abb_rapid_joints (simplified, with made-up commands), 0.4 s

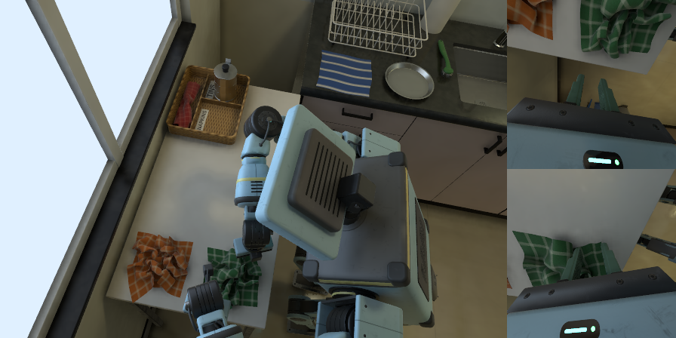R joints 141 1 -103 109 -77 74 -11, 358 64 27, 0 -1 -100, -90 -43 0, 35. L joints 143 60 -97 120 104 -94 -31, 440 274 108, 0 -1 -100, -100 1 0, 27. Torso joints 310. Base. Camera 368 420 1183, 3 -50 -87, -98 -19 7
T_ROB_R: MoveAbsJ [140.7,1.1,-102.6,108.9,-77.1,73.7,-11.3], v10, fine, tool0;
T_ROB_R: g_MoveTo 35.2;
T_ROB_L: MoveAbsJ [143.2,59.9,-96.7,120.0,104.1,-94.0,-30.7], v10, fine, tool0;
T_ROB_L: g_MoveTo 27.4;
Set_torso [310.5];
Set_base [0.0,0.0,0.0];

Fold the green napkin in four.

T_ROB_R: MoveAbsJ [139.6,0.2,-103.5,108.2,-78.2,73.0,-11.4], v30, fine, tool0;
Set_base [0.0,-0.2,0.0];
